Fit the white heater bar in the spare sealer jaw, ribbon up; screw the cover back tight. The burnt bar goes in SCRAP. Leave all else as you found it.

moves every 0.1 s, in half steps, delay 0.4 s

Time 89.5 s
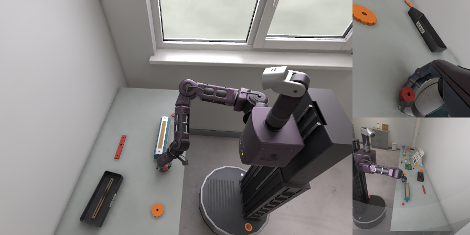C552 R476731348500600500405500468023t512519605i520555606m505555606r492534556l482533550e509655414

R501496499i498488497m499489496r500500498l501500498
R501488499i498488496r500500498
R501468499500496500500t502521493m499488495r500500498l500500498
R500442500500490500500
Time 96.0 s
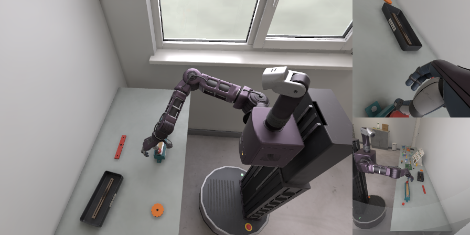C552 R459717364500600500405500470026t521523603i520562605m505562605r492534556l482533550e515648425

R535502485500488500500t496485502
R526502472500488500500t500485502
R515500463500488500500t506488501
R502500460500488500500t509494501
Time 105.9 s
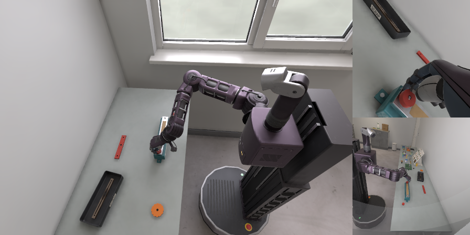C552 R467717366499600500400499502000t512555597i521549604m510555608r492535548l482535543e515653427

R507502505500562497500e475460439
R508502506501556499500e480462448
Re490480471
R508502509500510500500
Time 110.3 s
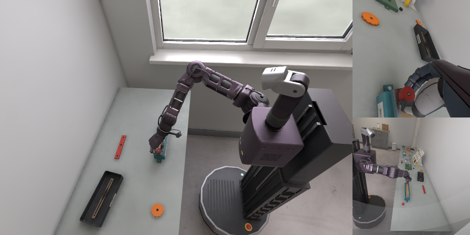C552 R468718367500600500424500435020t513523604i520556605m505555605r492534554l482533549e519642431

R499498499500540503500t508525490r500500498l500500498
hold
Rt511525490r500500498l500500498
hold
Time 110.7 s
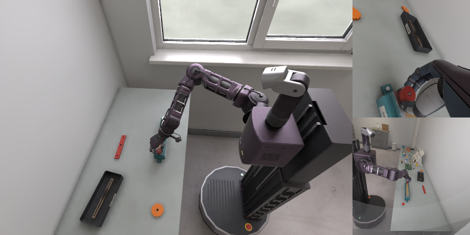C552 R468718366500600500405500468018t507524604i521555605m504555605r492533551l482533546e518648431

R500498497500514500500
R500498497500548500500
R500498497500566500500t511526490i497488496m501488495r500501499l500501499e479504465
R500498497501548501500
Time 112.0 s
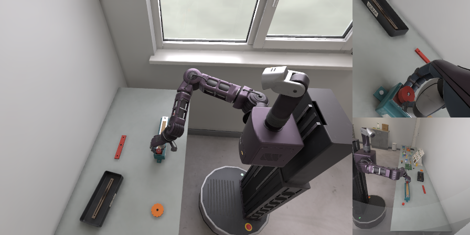C552 R468718367500600501400500502019t508523604i521555605m506554605r492535547l482535543e515650426

R500498497e489476467
R500498500500510500500
hold
Rt503525490i498489496m499485494
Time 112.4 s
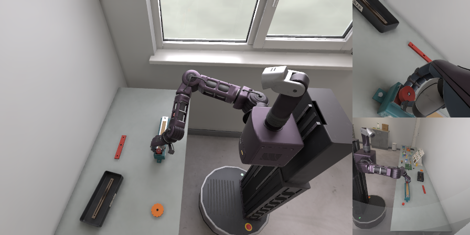C552 R468718366500600500404500529020t512523604i521554605m506556605r491536547l482535543e512647419

Rt496510497i499495498m499491497
R510498502t494487505i501502500m500501500
Rt493481506i501505501m500505501
Rt493479506i501507501m501507501
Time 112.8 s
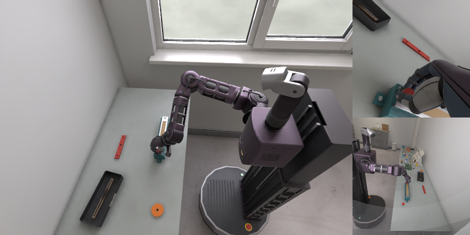C552 R467718366500600500406500533000t527540598i519550604m505553604r492536547l482535543e511646417

R510502502501500499500t492475506i500510501m501510500r500499501l500500501
Rt490474505m500507500r500500503
Rt487471504m500504500r500498505l500499503
R503500500t486486500i500502500r500499503l501498505
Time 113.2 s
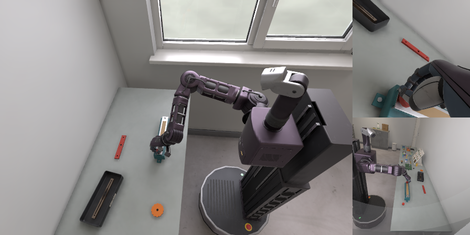C552 R467717366499600500406499534010t527534600i520556605m506558606r492536547l482535543e511646417

Rt494500500i500501500r500498504
Rt498507500l500500503
R501494499r500499503l500500501
R501482499l500500501e502476493
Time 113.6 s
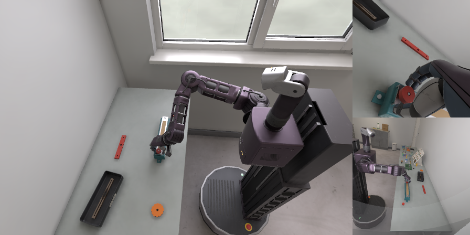C552 R468718367500600500406500534042t515508605i520562605m506564605r492535551l482534545e512646417

R505468509l500500501e510456502
R511460533500496500500r500501501e523454528
R518464565500494500500l500500501e539466564
R523474595500490500500
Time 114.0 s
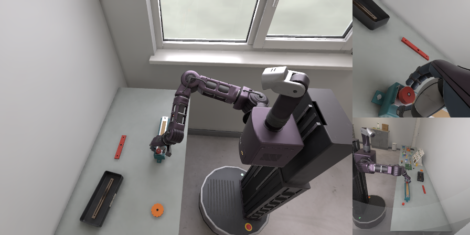C552 R468716367500600500406500534036t513515605i520563605m506564605r492533554l482533549e512645417

R528486609500486500500
R531494615500484500500
R531498615500482500500
R529498613501484499500e598528600
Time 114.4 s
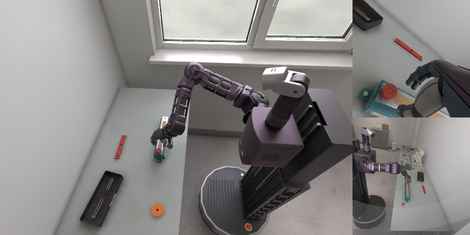C552 R471710377500600500405500530036t513515605i520563605m506564605r492534555l482533550e518638427

R529500613501484499500e605544594
R529500613500484500500
R528502615501484501500
R529508616501484501500e613542554
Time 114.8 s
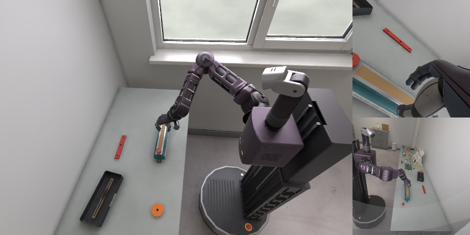C552 R476709400500600500402500519036t513515605i520563605m506564605r492534555l482533550e536640448

R529520611501484499500
R526544601501484499500
R520558579500486500500
R512568549501488501500
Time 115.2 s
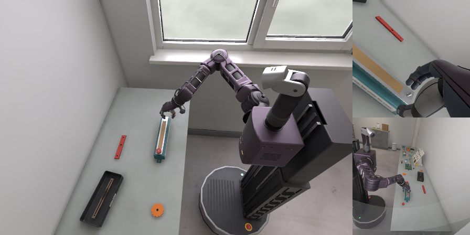C552 R483711425500600500400500507036t513515605i520563605m506564605r492534555l482533550e557648461

R507558523
R503536506503496500500
hold
hold
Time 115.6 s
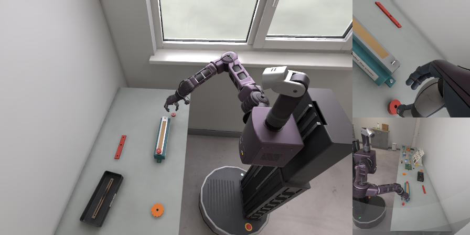C552 R486722439500600500400500498036t513515605i520563605m506564605r492534555l482533550e568655465

hold
R502512496
R502526496499500499500t500505500i500496500m500494500
R502534496
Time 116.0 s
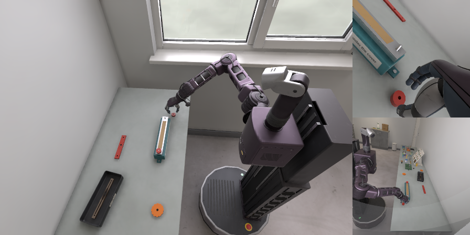C552 R486725440500600501400500497036t513515605i520563605m506564605r492534555l482533550e567656465

R500532497t500505500i500496500
R500520497t500505500i500496500m500494500
Rt500505500i500496500m500494500
Rt500502500i500496500m500494500
Rt500500499m499500499
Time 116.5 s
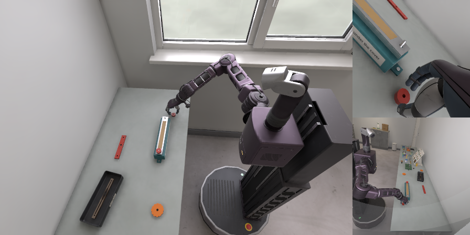C552 R487730439500600500400500497028t513519605i520559605m506559606r492534555l482533550e565657464

Rt501510497i499497499m499495497
Rt502520494i499494498m499492496r500500497l501500498
Rt502522494i499493498m500490497
R500496497t501517495i499493498m500492497
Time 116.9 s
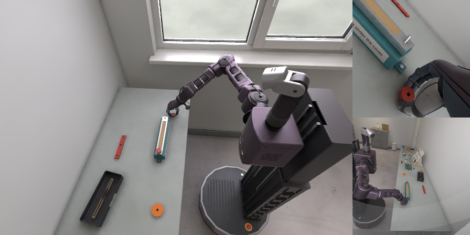C552 R486731439500600500400500497023t513520605i520556605m506555606r492534555l482533550e565658464

R500488497t500515496r500500498l501500498
R500468497500498500500r500500498
R499444496500496500500r500500498l500500498
R494422487500490500500
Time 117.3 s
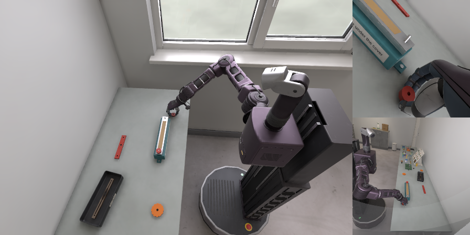C552 R487731439500600500400500497020t513523604i520556605m505555606r492534553l482533548e565658464

R484408474500484500500r500500498l500500498
R470420454500480500500
R454448434500478500500
R449480428500480500500r500501498l500501499
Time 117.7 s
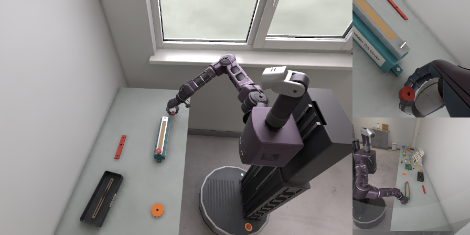C552 R486722439500600500400500494020t513522604i520556605m505555605r492534551l482533546e568656465

R454504437500486500500
R470510457500492500500
R487508479
Rr499501499l500501499
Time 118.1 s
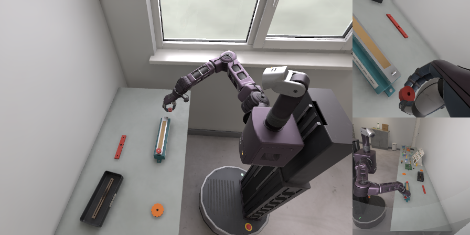C552 R480711430500600500402500482020t513522604i520556605m505555605r492534549l482533544e559651462

R501500499
hold
hold
R501502499500500503500
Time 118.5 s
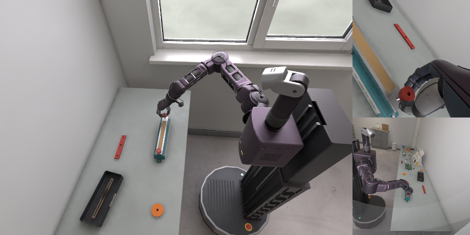C552 R474713423501600500403501477020t513522604i520556605m505555605r492535548l482534544e553651460

R503504497
R503510497
R500514497
R500516497
R501516499
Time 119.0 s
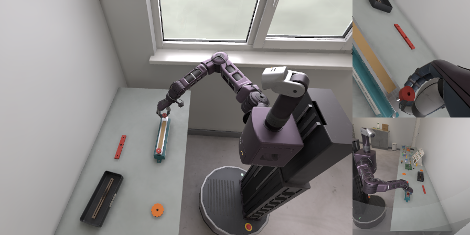C552 R474713423500600500403500477020t513522604i520556605m505555605r491536547l482535543e554651460

R501510499
hold
hold
R501500499500540497500
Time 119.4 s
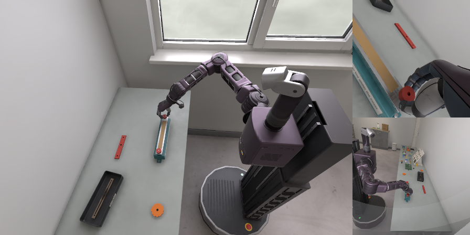C552 R474716423499600500403499477020t513522604i520556605m505555605r491536547l482535543e553652460

R501500499499580499500
R500500497500610500500i499492498r500501500
R500500497501618501500t501516496
R500500497501592501500t501507498i499497499m500496499
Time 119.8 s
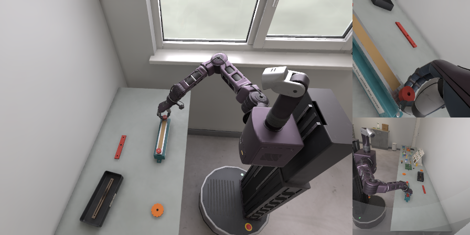C552 R474717423499600500402499479020t513522604i520556605m505555605r491536547l482535543e552653460

R500498497501548501500t501500500i500501500m500501500r500499500
Rt501498500i500503500m500503500r500499500
R501500499t501496500i500505500m500505500
R501500499i500505500
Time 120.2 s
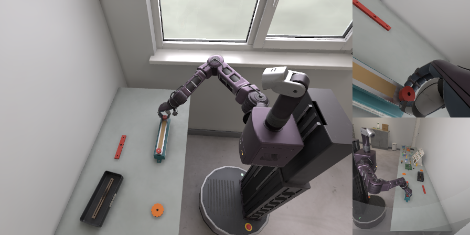C552 R474717423500600500414500552021t511522604i520555605m505555605r491536547l482535543e543654455

Ri500503500
Rm500502500r500499503l500498502
Rl501498503
R487498498500496500500t501500500r500498504l500498504
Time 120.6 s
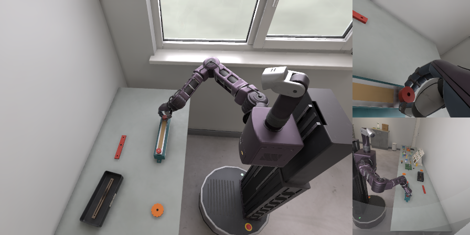C552 R474717423499600500418499557029t512518604i520560605m505559605r491535547l482535543e542654455

R468498494500492500500r500499505
R459500496500490500500r500500504e480492486
R459500502500488500500l501500501e485492489
R467500514500488500500t501507500l501500501
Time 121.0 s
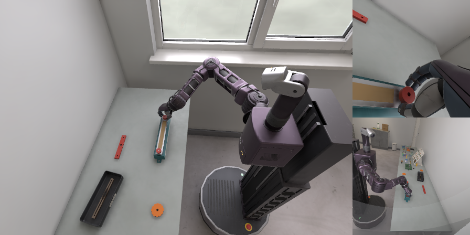C552 R474717423500600500418500557031t512517604i520561605m505561605r492534550l482533545e542654455

R476500521500488500500t499510499r500500501l501500501
R491498529501488501500t497510499l500500501
R505498530501488501500t495508499l500500501
R519500524501488501500t493505499l500500501
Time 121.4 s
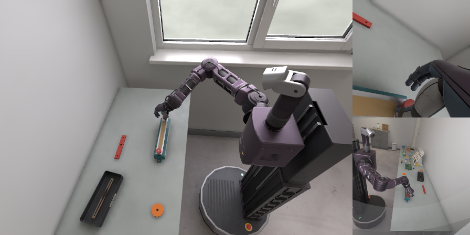C552 R467717422500600500414500551039t515510605i520561605m505561605r492534554l482533547e538654452

R528500513500488500500t493500500l500500501
R531500499500488500500t495497500
R529498487500488500500t497495501
R523500474500486500500t499493501
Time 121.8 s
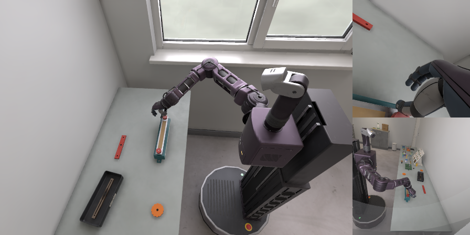C552 R466717428500600500410500543025t514524604i520561605m505561605r492534555l482533549e542654455

R513500467500488500500t502492502
R499500463500488500500t504491502
R488498463500488500500t509493502
R475498472500488500500t512498501
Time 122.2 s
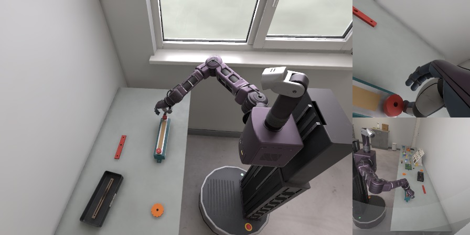C552 R471717428500600500407500537025t508524603i520561605m505561605r492534555l482533549e546654457

R466498483500488500500t513504500
R465498500500488500500t510509500
R471498513500488500500t505511499
R485500525500488503500t501509499e505492503
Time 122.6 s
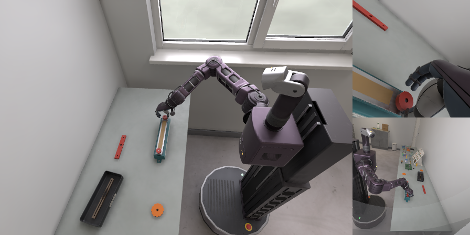C552 R471717422500600500404500529040t505509605i520561605m505561605r492534555l482533549e544654456

R497498527500490503500t497507499e518494511
R511498528501490501500t495504499
R522500521500488500500t493501500
R531502510500488500500t491497501
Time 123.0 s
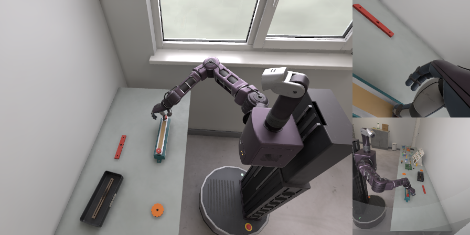C552 R465717422501600500402501521033t520515605i520561605m505561605r492534555l482533549e542654455

R534502496500488500500t491493502
R531502483501488499500t493488502
R524502470500486500500t497485502
R512502462500488500500t501485502
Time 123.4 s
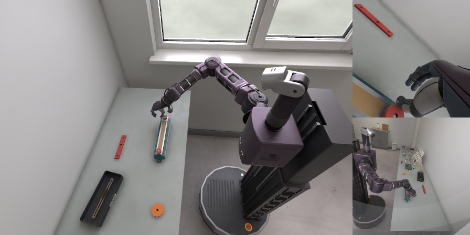C552 R466717426500600500401500514022t518527602i520561605m505561605r492534555l482533549e547654457

R498500459500488500500t506488502
R484498464500488500500t510494502
R473498476500488500500t511501501
R469500490500488500500t510507501
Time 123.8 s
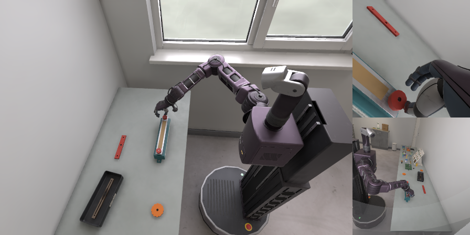C552 R471717425500600500400500506030t504519603i520561605m505561605r492534555l482533549e549654459

R469500504500488500500t507511500
R476500516500488500500t502514499
R486500526500488500500t497514499
R500500530501488501500t495512499
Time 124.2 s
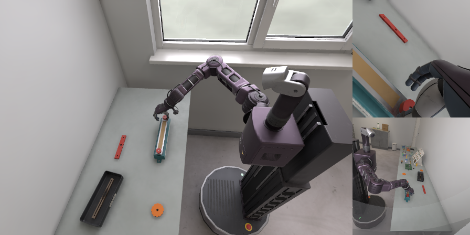C552 R469717419500600500400500497045t513504605i520561605m505561605r492534555l482533549e545654456

R513500529501488501500t493506499e521492511
R526500520500488500500t491500500e526496514
R534502507500488500500t490495501e530498516
R540502494500488500500t491490502
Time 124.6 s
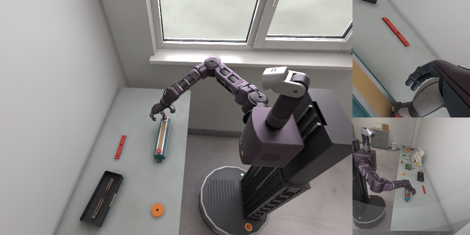C552 R464717421500600500401500489029t522519604i520561605m505561605r492534555l482533549e544654456

R545502481500488500500t495486503
R536502481500492500500t500485503
R521500484500496500500t505487502
Rt505495501
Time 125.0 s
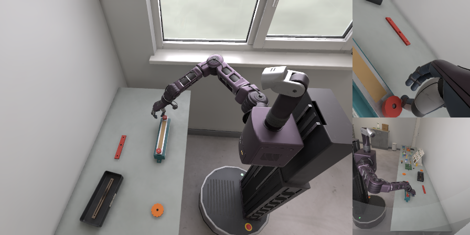C552 R469717425500600500402500481020t509529602i520561605m505561605r492534555l482533549e549653459

Rt504501500
hold
R499498496t502504500l500500501
R488498481
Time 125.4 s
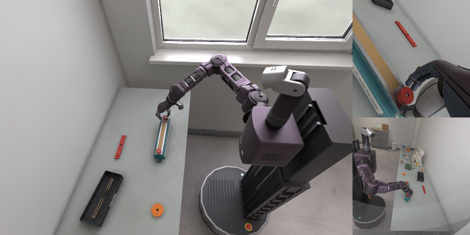C552 R474717422499600500403500477036t509513605i520561605m505561605r492534555l482533549e552653460

R479500471
R470500470
R467498478
R465500494t501510499
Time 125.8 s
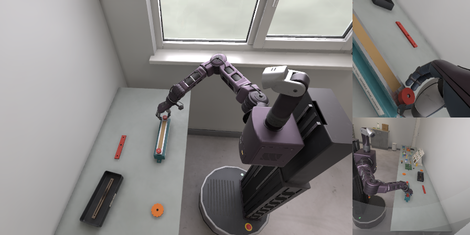C552 R473717422500600500403500477033t512515605i520561605m505561605r492534555l482533550e551653460

R467500508t498512498
R476500524t496512498
R488500532t493508498
R505500533t494503499
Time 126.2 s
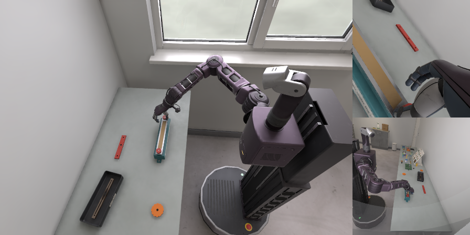C552 R468717417500600500403500477038t517511605i520561605m505561605r492534555l482533550e545653456

R520500525t496499500
R528498513t498497501
R533500500t499495502
R530500486t501493502
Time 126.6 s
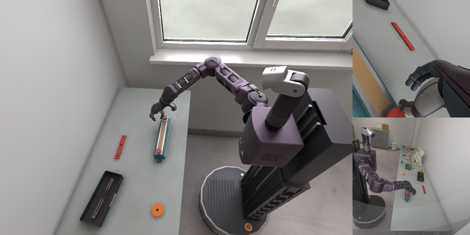C552 R465718423500600500403500477025t512524603i520561605m505561605r492534555l482533550e545653457

R525500474t503491502e508492503
R513498464t506491502e495492497
R499498460t510494501
R484498464t513500501
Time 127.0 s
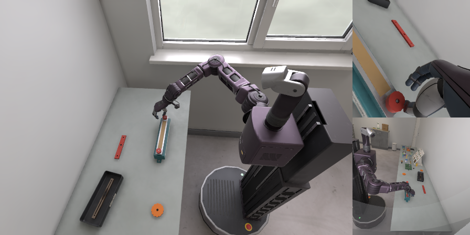C552 R470718424499600500403500477027t505522603i520561605m505561605r492534555l482533550e550654459

R473498476t512506500
R466498493t508511500
R467500508t503512499
R476500521t499510499
